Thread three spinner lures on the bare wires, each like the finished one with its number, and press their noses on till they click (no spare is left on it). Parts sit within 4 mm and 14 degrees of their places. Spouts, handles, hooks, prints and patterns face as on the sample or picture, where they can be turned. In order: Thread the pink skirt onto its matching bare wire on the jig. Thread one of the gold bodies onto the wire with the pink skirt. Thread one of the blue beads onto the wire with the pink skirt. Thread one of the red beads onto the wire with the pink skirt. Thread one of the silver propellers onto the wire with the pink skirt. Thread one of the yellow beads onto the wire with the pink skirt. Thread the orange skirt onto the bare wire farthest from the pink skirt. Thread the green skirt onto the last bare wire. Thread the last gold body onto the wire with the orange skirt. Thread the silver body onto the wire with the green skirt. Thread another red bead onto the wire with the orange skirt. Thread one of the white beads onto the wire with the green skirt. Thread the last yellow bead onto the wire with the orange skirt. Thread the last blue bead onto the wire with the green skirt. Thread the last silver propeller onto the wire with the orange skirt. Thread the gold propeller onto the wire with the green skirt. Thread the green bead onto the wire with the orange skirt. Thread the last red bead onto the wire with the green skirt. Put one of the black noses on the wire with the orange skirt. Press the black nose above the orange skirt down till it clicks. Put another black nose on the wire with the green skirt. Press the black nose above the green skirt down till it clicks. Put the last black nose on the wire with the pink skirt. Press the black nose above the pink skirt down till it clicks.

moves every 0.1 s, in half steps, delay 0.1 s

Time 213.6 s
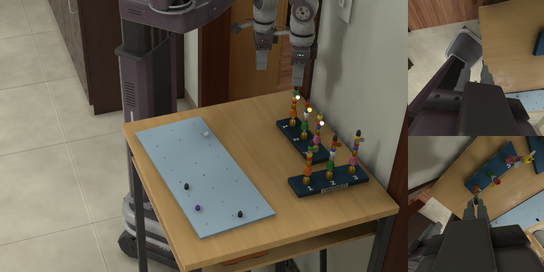C537 R565742635500600500486500401000e534624645 L545759687500600500502500400027e541634696

R498506501
R499510503
R499512503
R498514501
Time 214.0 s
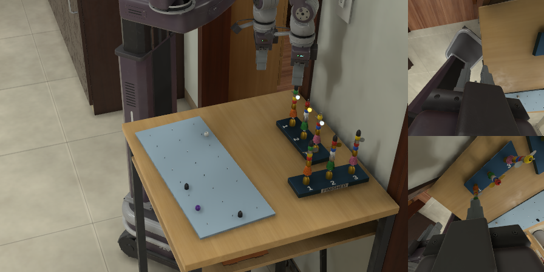C537 R565743635500600500486500401000e534625645 L545759687500600500502500400027e541634696

R498518501
R496522502
R496524502
hold
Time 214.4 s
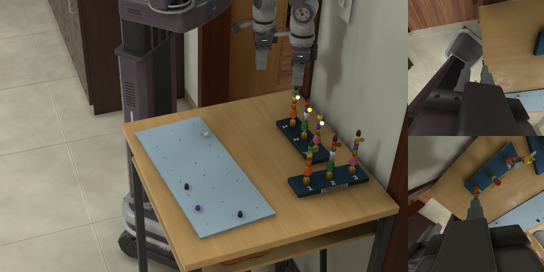C537 R565743635501600500486500401000e535625645 L544759687500600500502500400027e541634696

R496518502
R496512502
R496502502
R496494502
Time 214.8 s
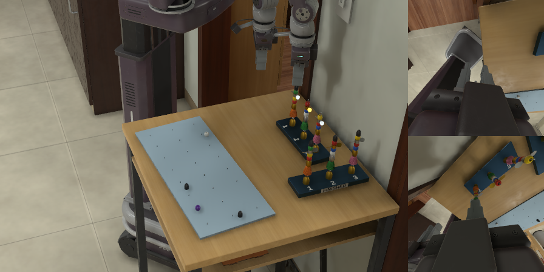C537 R565743635500600500486500401000e534625645 L545760687500600500502500400027e541634696

R498492501
hold
hold
hold
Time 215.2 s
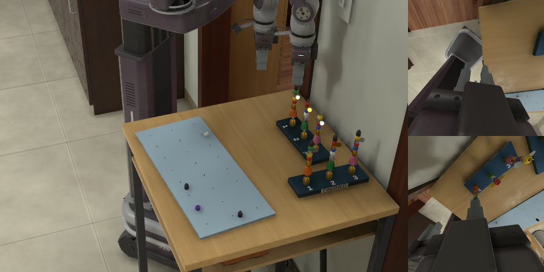C537 R565742635500600500486500401000e534624645 L545759687500600500502500400027e541634696

R499498503500500500521
hold
hold
R498498501
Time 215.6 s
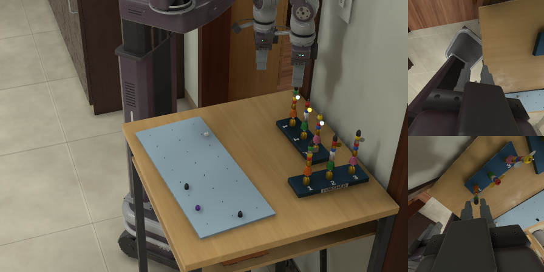C537 R565742635500600500486500401021e534624645 L545759687500600500502500400027e541634696

R498500501
R498508501
R498518501
R498520501
R498516501
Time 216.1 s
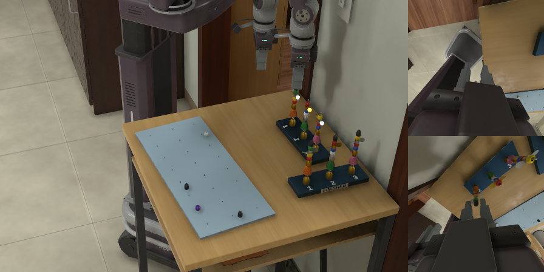C537 R565745635500600500486500401021e535627644 L545759687500600500502500400027e541634696

R499508503
hold
hold
R498498501500500500490
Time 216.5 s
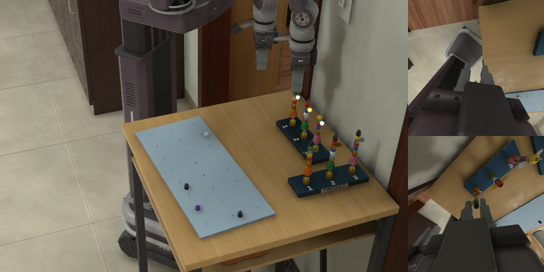C537 R565747635500600500486500401021e536628644 L545759687500600500502500400027e541634696

hold
hold
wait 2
R498496501
R498494501
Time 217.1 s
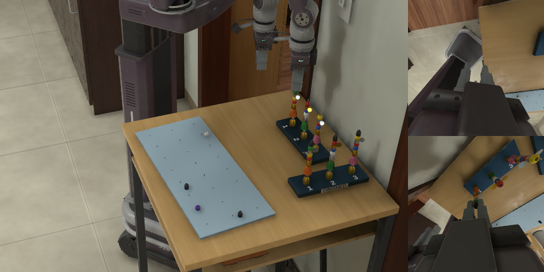C537 R565746635500600500486500401012e536628644 L545759687500600500502500400027e541634696

R498490501
hold
R498492501
hold
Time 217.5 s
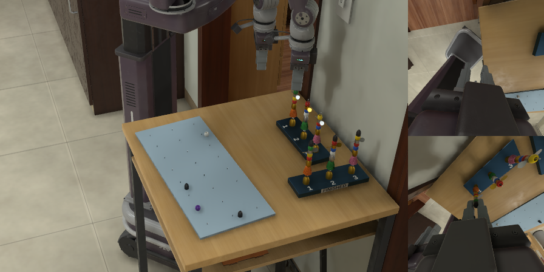C537 R565746635500600500486500401012e535627644 L545759687500600500502500400027e541634696

hold
hold
R498494501499500498514
hold
R498496501
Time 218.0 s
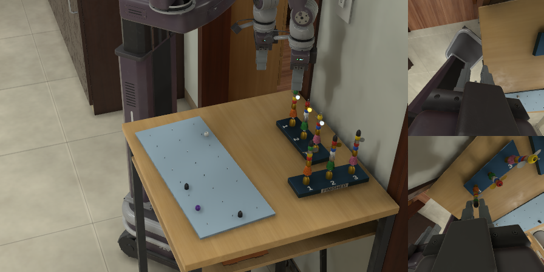C537 R565745635501600500486500401026e535626645 L545759687500600500502500400027e541634696

hold
R499500503
hold
hold
hold
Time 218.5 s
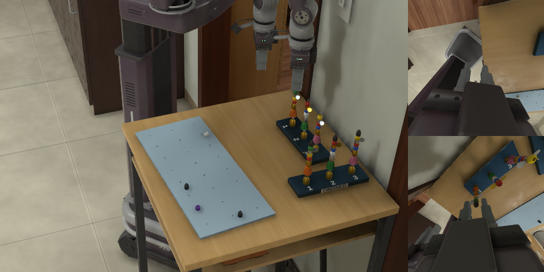C537 R565745635500600500486500401026e535627645 L545759687500600500502500400027e541634696

hold
R496482497
R495468489
R484472468
R471490443
